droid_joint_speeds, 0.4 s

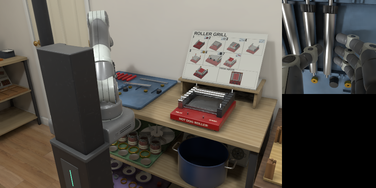R joints -46 44 -3 77 -14 76 14, 501 448 43, -12 -1 -99, 99 7 -12, 26, tips 0 -26 176, 30 24 178, 0 24 178, -30 24 178. Torso joints 697. Base. Camera -592 -725 620, 72 58 -39, 61 -79 -5

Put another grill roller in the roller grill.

[0.00, 0.02, 0.00, 0.00, 0.00, -0.02, 0.00, 0.83, 0.000, 0.000, 0.000, 0.000, 0.000, 0.000, 0.000, 0.000, 0.000, 0.000, 0.000, 0.000, 0.000, 0.000, 0.000, 0.000]
